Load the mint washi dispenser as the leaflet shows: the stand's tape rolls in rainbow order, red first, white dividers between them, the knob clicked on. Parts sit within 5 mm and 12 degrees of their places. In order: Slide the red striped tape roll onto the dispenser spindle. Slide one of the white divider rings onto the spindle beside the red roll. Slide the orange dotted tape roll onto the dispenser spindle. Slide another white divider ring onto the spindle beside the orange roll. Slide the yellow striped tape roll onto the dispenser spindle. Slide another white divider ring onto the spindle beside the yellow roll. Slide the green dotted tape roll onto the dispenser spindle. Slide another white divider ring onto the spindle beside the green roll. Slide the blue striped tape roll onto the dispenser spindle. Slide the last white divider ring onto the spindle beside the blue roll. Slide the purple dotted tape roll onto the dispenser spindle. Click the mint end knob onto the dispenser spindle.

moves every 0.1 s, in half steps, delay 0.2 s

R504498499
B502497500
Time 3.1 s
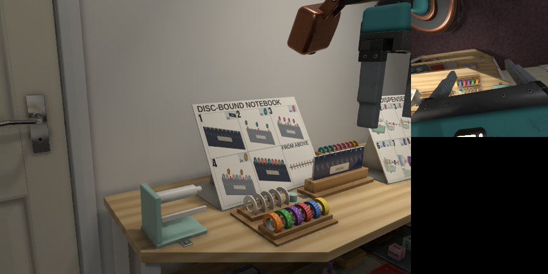C513 R560518347500600500420500440110

B507490500
R502496502 B514480500
B520470500
B526461500
B531455500
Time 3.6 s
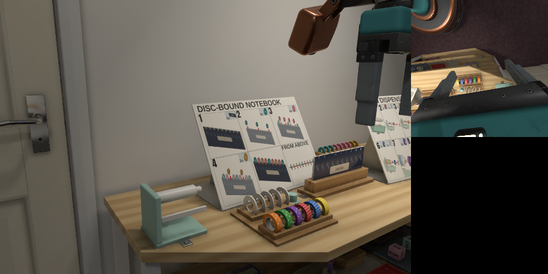C513 R562518353500600500420500440110

B534450500
B536447500
B537445500
B536446500
B534450500
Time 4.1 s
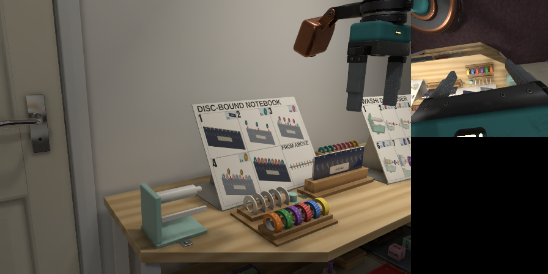C513 R573518383500600500420500440110

B531455500
B527461500
B521469500
B515478500
B508488499
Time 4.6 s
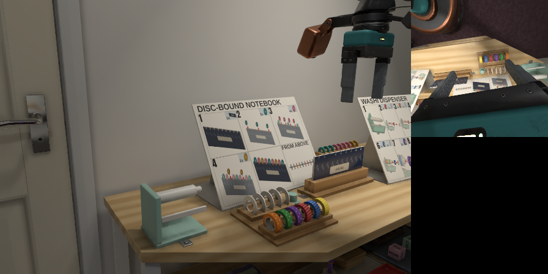C513 R582518411500600500420500440110

hold
hold
hold
hold
hold
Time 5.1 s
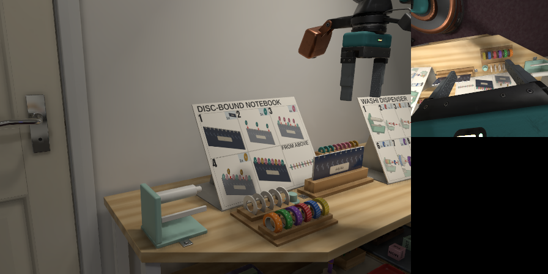C513 R584518415500600500420500440110

hold
hold
R494510501503494504460
R484522501507486505460
R476534502512476510460
R472538503515468514471
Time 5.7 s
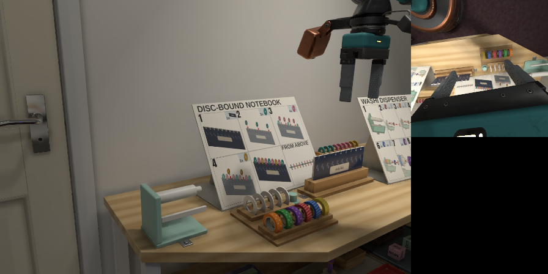C513 R583519416499600501421500439095

R474538503513464516500
R476538502513462518500
R476538502514462520500
R478534502514462520500
R480532502510462521500
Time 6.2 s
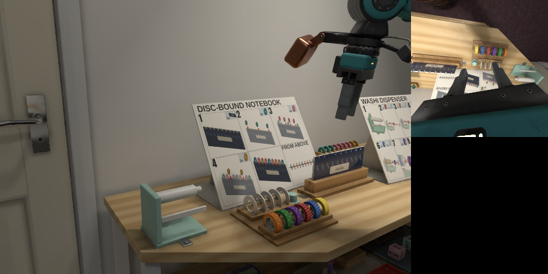C513 R576529417486599510441500419056

R482532503510462521500
R482532503508464523500
R482530501506464523500
R482530501504462524500
R484530503504462524500
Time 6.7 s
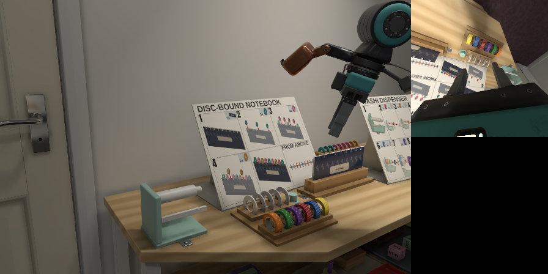C513 R571538417467594511469500405056

R484532503502462524500
R484532501500462522500
R484532501500462522500
R484532503498464523500
R484534503496464525500
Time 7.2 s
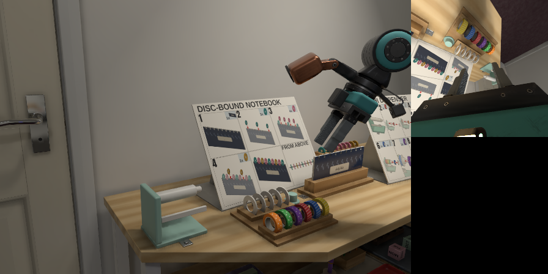C513 R566546418448586500500500400056

R486536502496462523500
R484540501494462523500
R484542501494462521500
R484548501491462520500
R484550501491464518500
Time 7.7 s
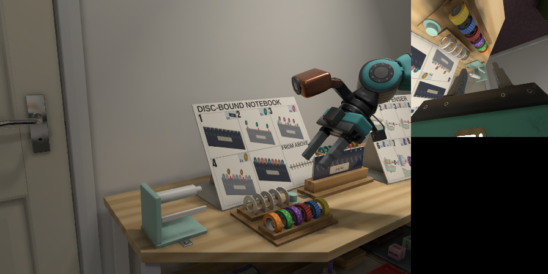C513 R562554418437576482528500404056

R486550501493472516500
R488548502494482511500
R492540499
R496532501
R500518500
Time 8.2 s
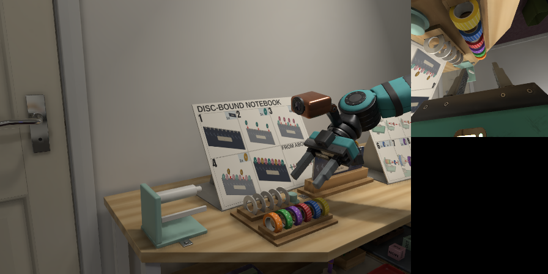C513 R558567419434564461551500414056

R502508500
R502504500
hold
hold
R502498500
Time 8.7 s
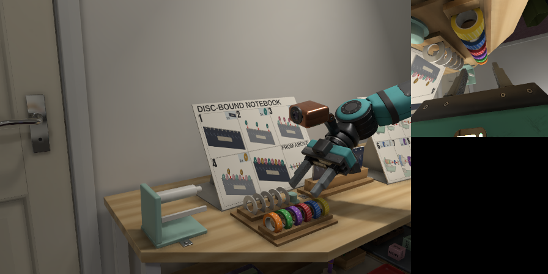C513 R557572419434564460552500414056

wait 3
R502496500
hold
R504494499
R504494499
R504494499
hold
hold
R501518496
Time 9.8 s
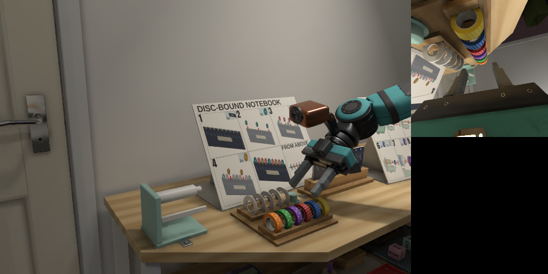C513 R557571419434564460551500414056

R503540493
R503558493
R504556497
R502546498
R502532500
R502516500
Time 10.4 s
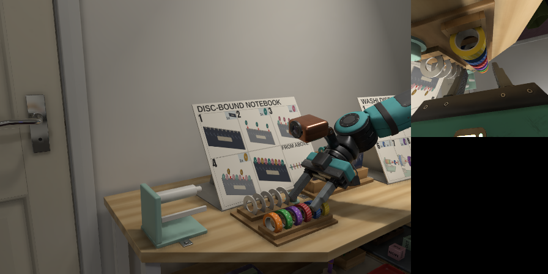C513 R557581418434564460552500414056

hold
hold
R502498500500498500497
hold
R502498500500500500497
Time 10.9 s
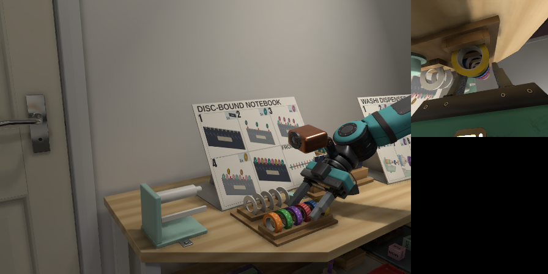C513 R557585418434564460551500414056

hold
R504496499500500500497
hold
R502496500500500502497
hold
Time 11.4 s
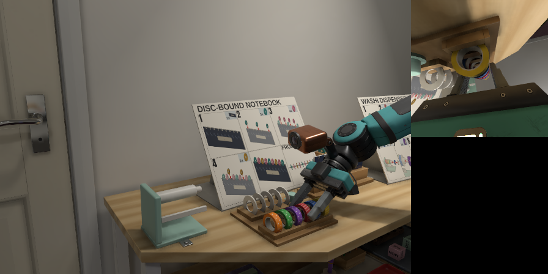C513 R557586418435564460552500415047

R502496500500500500497
hold
hold
hold
R502478500
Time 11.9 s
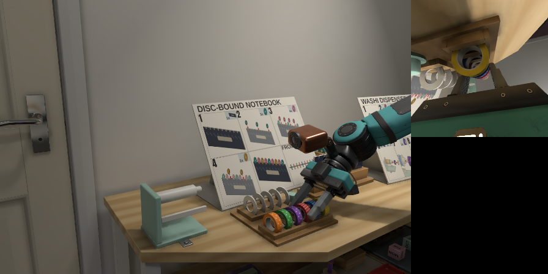C513 R557585418435564460552500415045

R502454500
R496424503502500502500
R485408507
R458408518505500505500
R432420531509500506500
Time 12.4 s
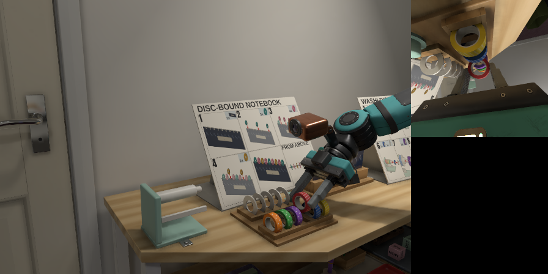C513 R557576418435564461552501415045

R411436538512500508500
R404446542512500508500
R400452542512500510500
R400458540512502510500
R399470528512502508500
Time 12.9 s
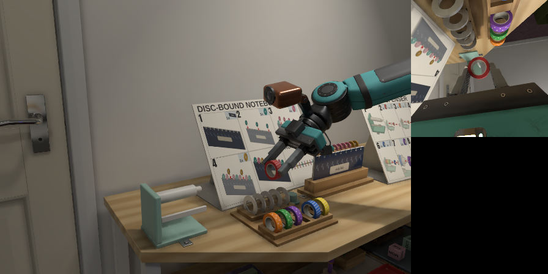C513 R538560426432564465552510415045

R407484513509500506500
R424496495507500505500
R445502486
R467502484
R481502487500500502500
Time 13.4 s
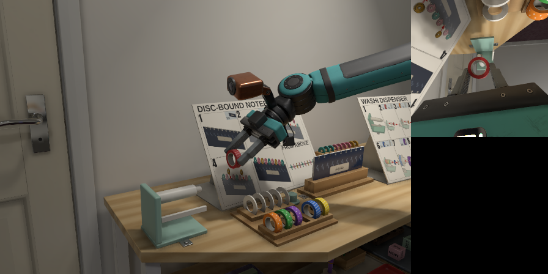C513 R516556430429564471551518416045

R490502492
R493500495500500502500
hold
R500496498
hold
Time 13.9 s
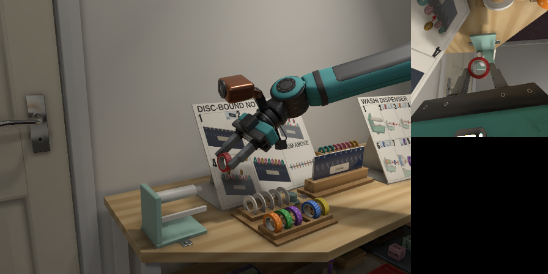C513 R512557428428563471551519416045

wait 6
R496518501
R486538501
R475552496
R472548491
R476534488
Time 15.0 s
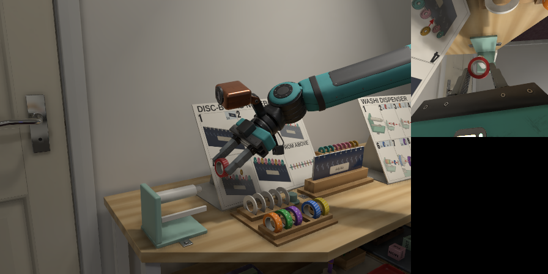C513 R510562428428563471551519416045

R482518489
R488506492
R493500495
R497498496
R500496498
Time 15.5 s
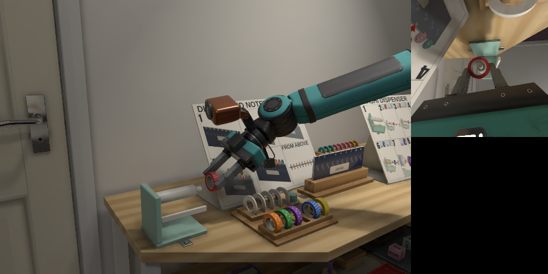C513 R504569426428563471551519416045

hold
hold
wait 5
R489506494
R475514486
R468516481500500498500
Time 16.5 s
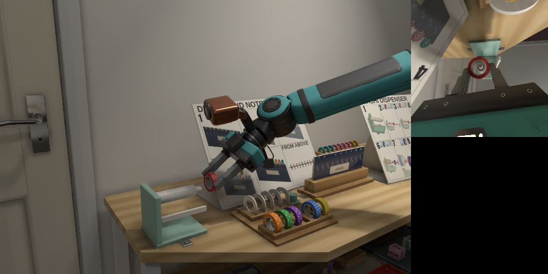C513 R504569426428563471551519416045

R471510483
R475500484
R474496482
R470496479
R463498476
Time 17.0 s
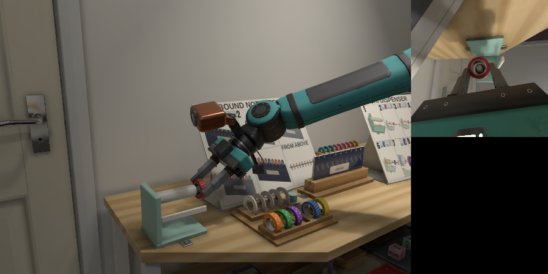C513 R496572422429564471551519416045

R454496472
R449496466
R445496463500500502500
R447496463
R450496468
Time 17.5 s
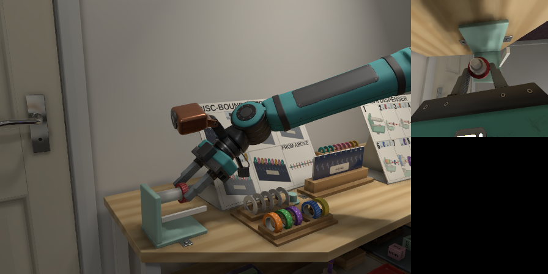C513 R485572415429564471551519416045

R456494471
R465496476
R477496484
R488496492
hold
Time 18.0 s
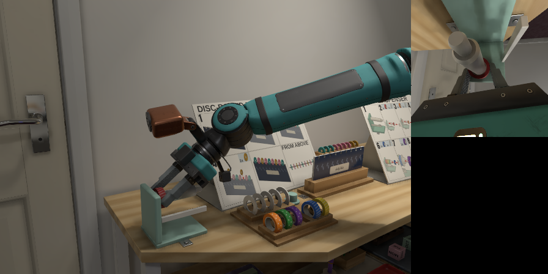C513 R474572408428564471551519416045

hold
hold
R504496499500500500511
hold
hold
hold
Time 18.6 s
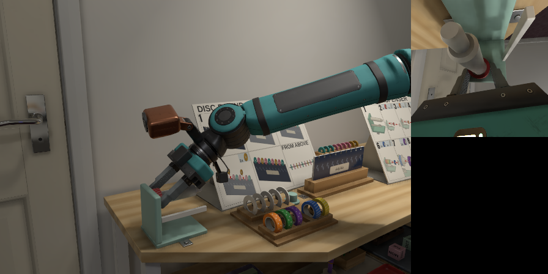C513 R473572408428563471551519416046

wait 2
R514480508
R527464515
R548442528
R565434535500500498506
R585436542497502496500
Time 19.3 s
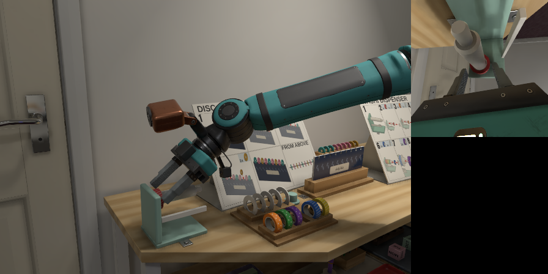C513 R476568410428563471551519416056

R597452543497502492500
R606476546494502491500
R610494545494500491500
R611508543494500491500
R613512541494500489500
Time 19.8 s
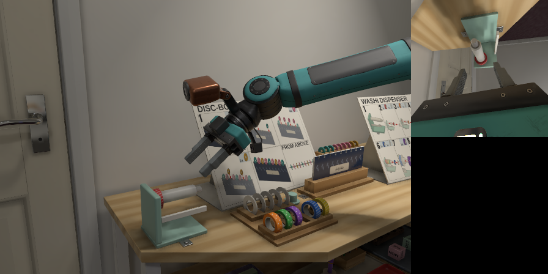C513 R497558420431566470551514415062

R613518543494500489500
R613520543496500489500
R611524543496500489500
R609526539496500489500
R602528538494500491500
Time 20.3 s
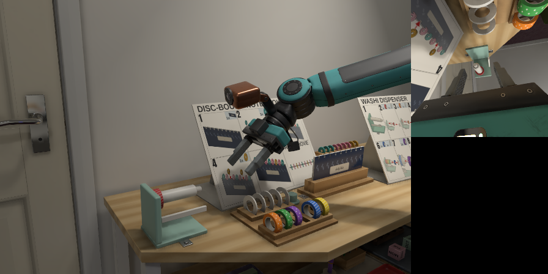C513 R524562430436569467551506414062

R594524536
R576520529497500494500
R558514520
R539512515
R528506509
